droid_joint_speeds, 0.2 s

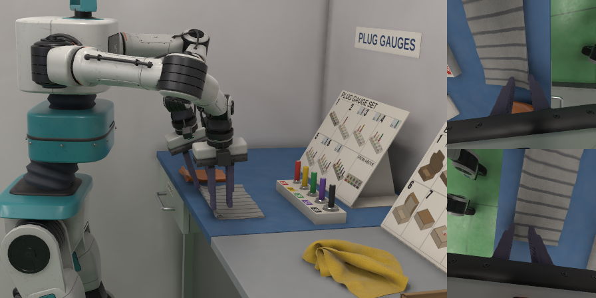R joints 90 31 -110 107 -98 61 156, 424 -69 855, 6 17 -98, 97 20 10, 30. L joints 93 22 -118 123 63 -83 30, 381 127 855, 30 21 -93, -92 -20 -34, 30. Torso joints 391. Base. Camera 350 -1567 1350, 5 97 -23, 100 -4 3

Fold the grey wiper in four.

[0.04, 0.16, -0.03, 0.40, -0.16, 0.04, 0.27, 0.76, -0.03, -0.10, 0.05, 0.25, 0.00, -0.18, 0.31, 0.77, 0.001, 0.000, 0.000, 0.00]
